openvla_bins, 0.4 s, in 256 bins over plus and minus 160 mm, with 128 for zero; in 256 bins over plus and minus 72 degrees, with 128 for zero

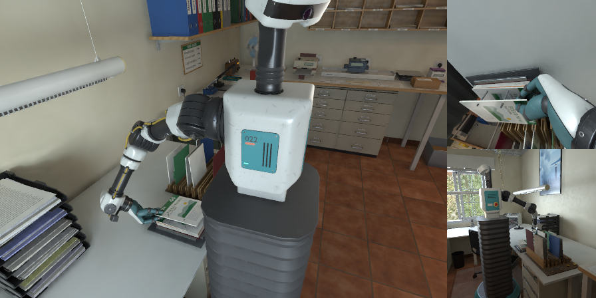R -278 288 1092, 97 -5 23, -8 87 49, 0, tips 14 38 124, 21 50 124, 4 52 125, -12 54 122, -27 55 108. Base. Camera 864, -4 -86 -51

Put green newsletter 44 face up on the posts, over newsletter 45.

129 128 128 127 127 130 2 128 128 129 128 128 128 128 128 128 128 127 127 128 128 128 128 128 128
